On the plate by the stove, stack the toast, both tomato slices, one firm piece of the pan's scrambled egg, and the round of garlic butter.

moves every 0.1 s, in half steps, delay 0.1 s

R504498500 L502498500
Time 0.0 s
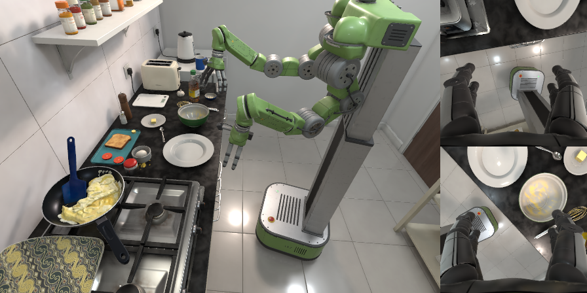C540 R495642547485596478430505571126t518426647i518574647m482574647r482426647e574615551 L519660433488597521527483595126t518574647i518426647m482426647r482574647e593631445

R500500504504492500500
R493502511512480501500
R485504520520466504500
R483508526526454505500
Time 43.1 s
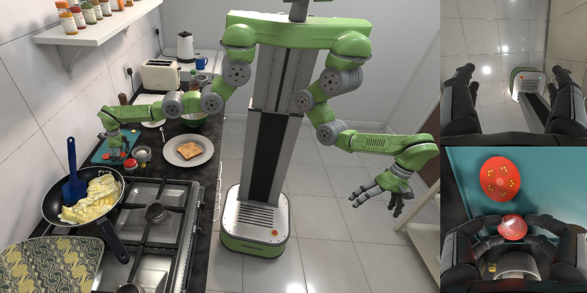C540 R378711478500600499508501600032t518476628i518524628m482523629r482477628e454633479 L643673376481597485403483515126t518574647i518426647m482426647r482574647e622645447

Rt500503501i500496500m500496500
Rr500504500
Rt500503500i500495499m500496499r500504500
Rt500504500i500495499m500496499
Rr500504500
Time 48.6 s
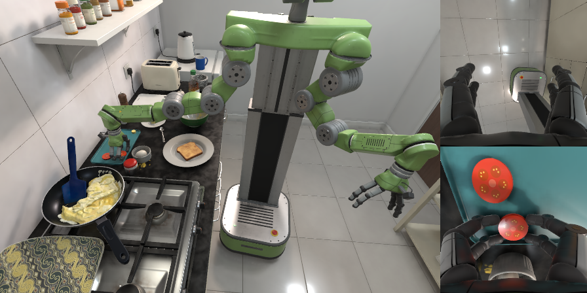C540 R378711481499600500507500600038t518473630i518526630m482526630r482474630e454634480 L643673376481597485403483515126t518574647i518426647m482426647r482574647e622644447

Rt500503499i500496499m500496499r500504499
Rt500505497i500493497m500494497r500507497
Rt500505498
Rr500506498
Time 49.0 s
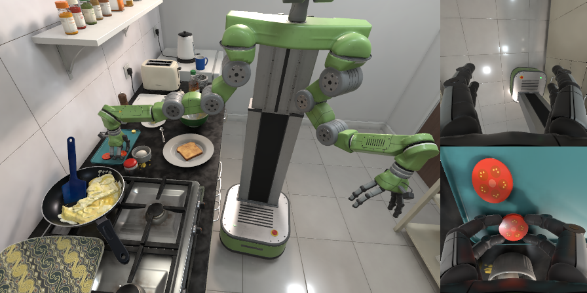C540 R378711481499600500507500600031t518476630i518523630m482523629r482477629e454634480 L643673376481597485403483515126t518574647i518426647m482426647r482574647e622644447

Rm500495499
hold
Rt500504499i500494499r500505499
Rm500495499
R502494500
R502484500t500504499i500494498r500505499
R504474501m500495498
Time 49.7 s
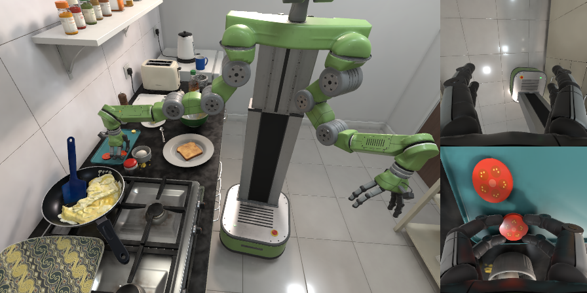C540 R378710481499600500507500600029t518478630i518522630m482521629r482479629e454634480 L643673376481597485403483515126t518574647i518426647m482426647r482574647e622644447

R508468500t500504499i500494498m500495499r500505499
R516474500i500495499m500496499r500504499
R525486498500500498500t500503499i500496499m500498499r500503499
R525500500t500502500i500497500m500499500r500502500
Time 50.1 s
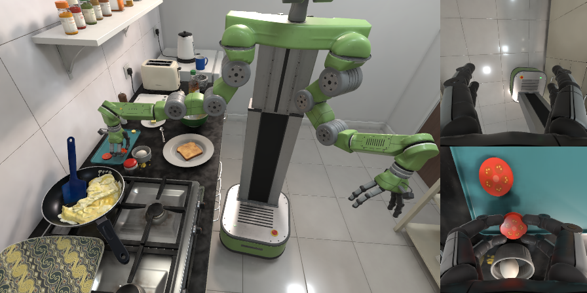C540 R380705480499600500508500600027t519478630i518521630m482520630r482480630e457634480 L643673376481597485403483515126t518574647i518426647m482426647r482574647e622644447

R516512500r500501500
R508516502t500501500i500499500m500500501r500500501
Rt500495501i500504501m500505502r500495502
R502500500t500489503i500510503m500511503r500488503
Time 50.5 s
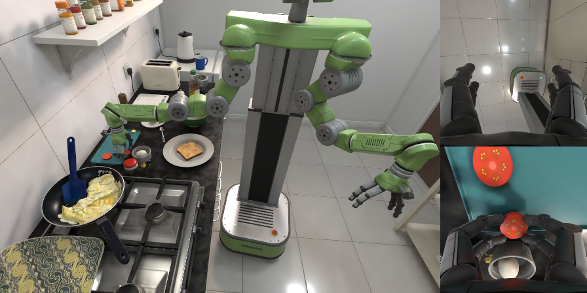C540 R383708480500600500507500600028t519478631i518522631m482521631r482479631e460637480 L643673376481597485403483515126t518574647i518426647m482426647r482574647e622644447

Rt500488503i500512503m500513503r500487503
hold
hold
R498494501500500502500
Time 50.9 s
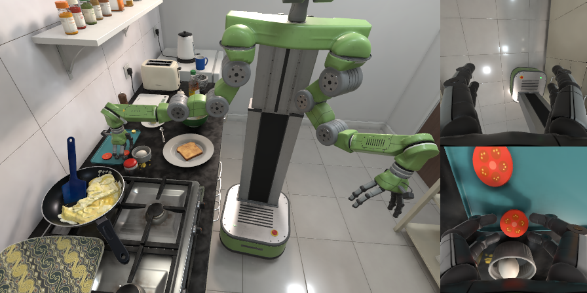C540 R383708480500600500507500600051t519466634i518533634m482533634r482467634e460637480 L643673376481597485403483515126t518574647i518426647m482426647r482574647e622644447

R489488503499500504500
R481488503500500506500
R476492504500500508500
R481496503500500506500
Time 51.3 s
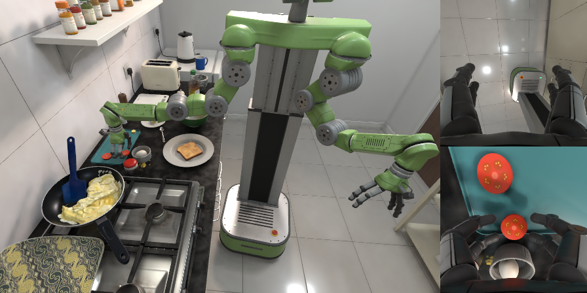C540 R380706480497600500507500600052t519466634i518534634m482534634r482466634e459636480 L643673376481597485403483515126t518574647i518426647m482426647r482574647e622644447

R491498502
hold
hold
R504498501
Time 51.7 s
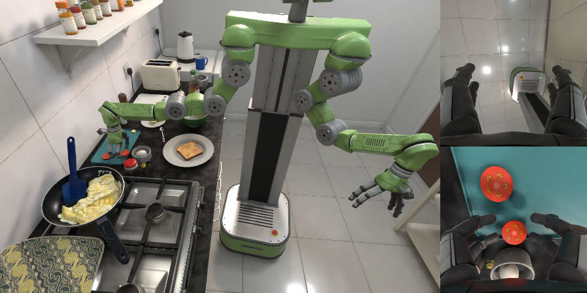C540 R377706481495600500507500600052t519466634i518534634m482534634r482466634e457635480 L643673376481597485403483515126t518574647i518426647m482426647r482574647e622644447

R504504501t500500499i500500499r500500499
R506514501500502502500
R506520501t500502499i500498500m500498500r500502500
R503522503t500505498i500494499m500494498r500506499
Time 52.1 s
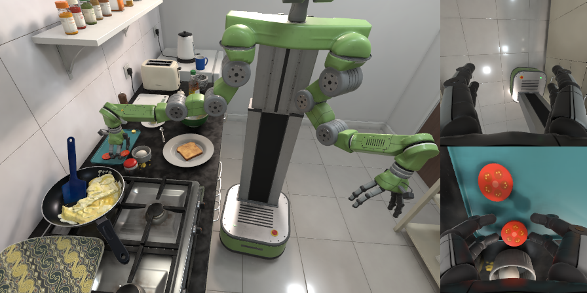C540 R378708481495600500508500600052t519466633i518534633m482534634r482466633e458636480 L643673376481597485403483515126t518574647i518426647m482426647r482574647e622644447

R501516502t500501500i500498500m500498500r500502500
Rt500502499i500496498m500496499r500504498
Rt500498500i500503499m500502500r500498500
R504510501t500502498i500499497m500498498r500502498
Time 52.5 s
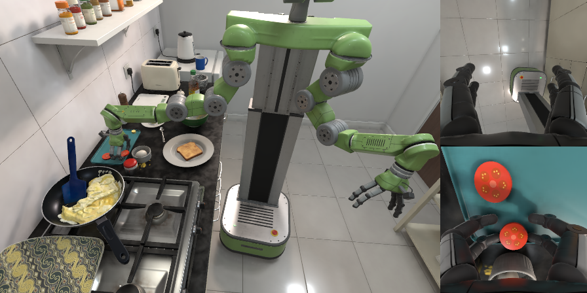C540 R378710481494600500508500600045t519469632i518530632m482531632r482469632e458637480 L643673376481597485403483515126t518574647i518426647m482426647r482574647e622644447

Rt500501499i500500499m500498499r500502499
Rt500503498i500495498m500495498r500506498
Rt500503498i500496498
Rt500501500i500499500m500498501r500502501
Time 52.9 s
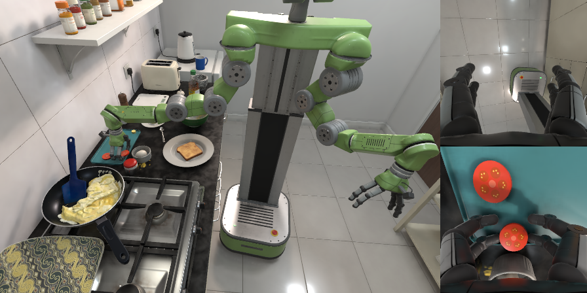C540 R378711481494600500508500600042t519470630i518529630m482530630r482470630e458637480 L643673376481597485403483515126t518574647i518426647m482426647r482574647e622644447

hold
Ri500502501
Rr500501501
R504500501
R504492501r500502501
R502480500m500498501
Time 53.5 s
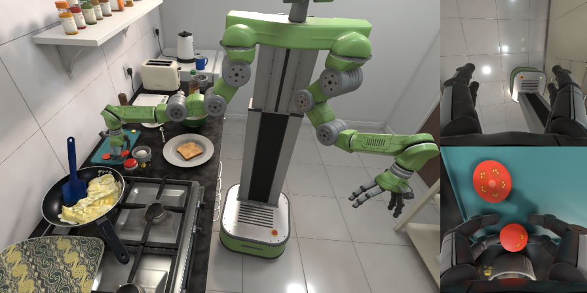C540 R378710481494600500508500600042t519471631i518529630m482530630r482470631e458637480 L643673376481597485403483515126t518574647i518426647m482426647r482574647e622644447

R502466500
R502462500
R504468501
R504478501m500497499r500503499
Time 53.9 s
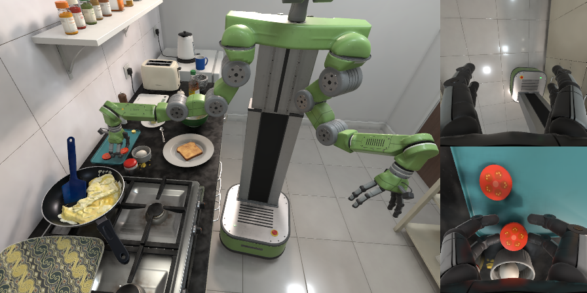C540 R378705481494600500508500600042t519471631i518529630m482530632r482470632e459636480 L643673376481597485403483515126t518574647i518426647m482426647r482574647e622644447

R501488502
Rm500496499r500504499
Rm500496498
Rr500504499
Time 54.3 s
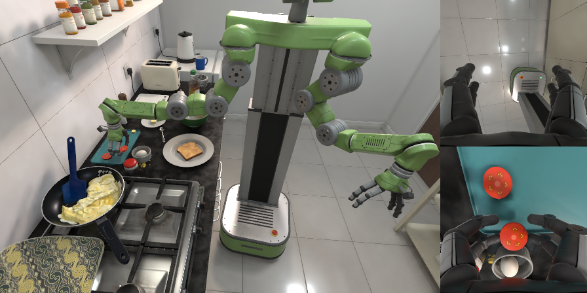C540 R378702481494600500508500600042t519471631i518529630m482530632r482470631e459635480 L643673376481597485403483515126t518574647i518426647m482426647r482574647e622644447

R504494501r500504498
R508480500501500504500
R512462501501500511500
R526442503499500518500
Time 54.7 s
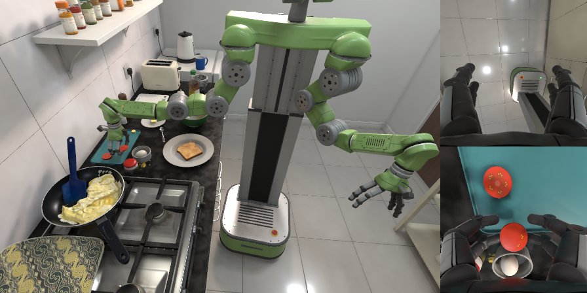C540 R378701481493600501508500600042t519471631i518529630m482529631r482471631e460636480 L643673376481597485403483515126t518574647i518426647m482426647r482574647e622644447

R544428505499502527500
R572436508501504529500e612548500
R595456508501502529500e632558501
R605474508501502529500e641556499 Le500498500
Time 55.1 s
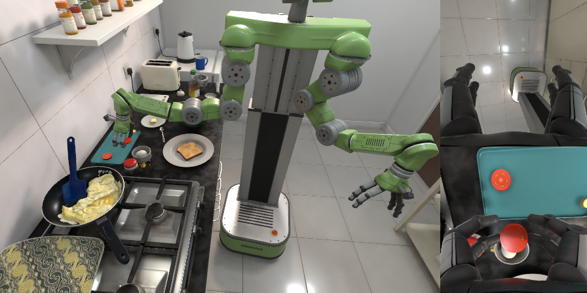C540 R387688482475597501510501600042t519471631i518529630m482530631r482471631e478643480 L643673376481597485403483515126t518574647i518426647m482426647r482574647e622644447

R607482509501502527500
R609492509499502527500m500496498
R609498511500504525500
R609506511
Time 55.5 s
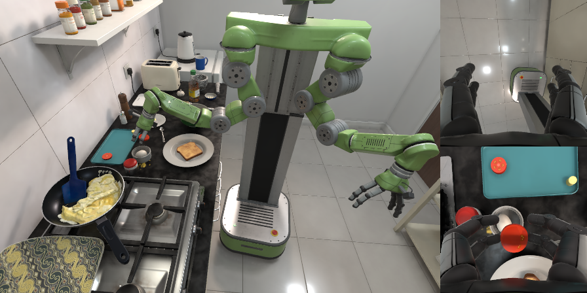C540 R409683483454589502510503599042t519471631i518529630m482529631r482471631e510653479 L643673376481597485403483515126t518574647i518426647m482426647r482574647e622644448

R605514508499504498500
R601524509499506481500
R598534511498508468500m500497499
R595540510497508464500
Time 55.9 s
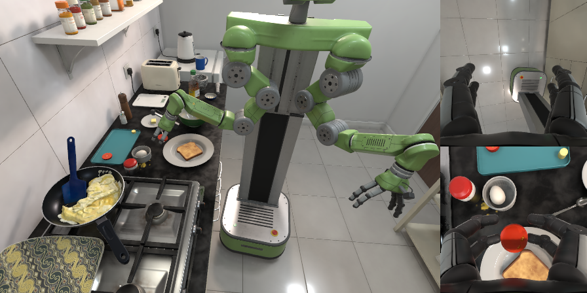C540 R432685485453588503514504599042t519471631i518529630m482529630r482471631e534653478 L643673376481597485403483515126t518574647i518426647m482426647r482574647e622644448

R593544509497506464500m500497500
R591546509497506464500
R583542507496506466500
R564532506498506475500
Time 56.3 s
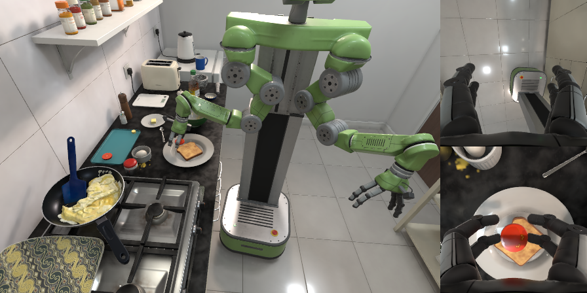C540 R452694487476597502519502598042t519471631i518529630m482530630r482471631e541649476 L643673376481597485403483515126t518574647i518426647m482426647r482574647e622644448

R542522505498504483500m500496499
R520512503499502489500
hold
hold
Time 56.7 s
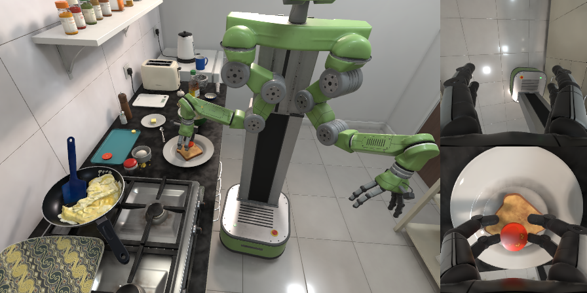C540 R462698488489599501522501597042t519471631i518529630m482530631r482471631e544648475 L643673376481597485403483515126t518574647i518426647m482426647r482574647e622644448

hold
hold
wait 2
R500502500
hold
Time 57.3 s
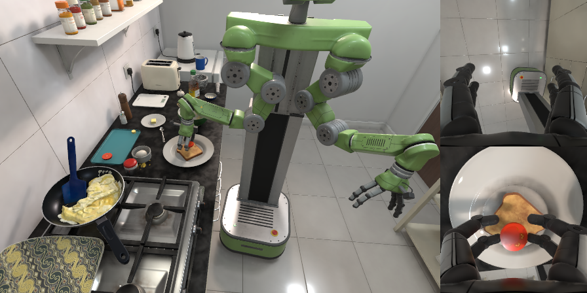C540 R462699488490599502522501597042t519471631i518529630m482529631r482471631e544648475 L643673376481597485403483515126t518574647i518426647m482426647r482574647e622644448

Rr500504499
Rm500495499
hold
R504504501500500498500e500508500
R512512503499500496500m500496499
R519518505498502493500
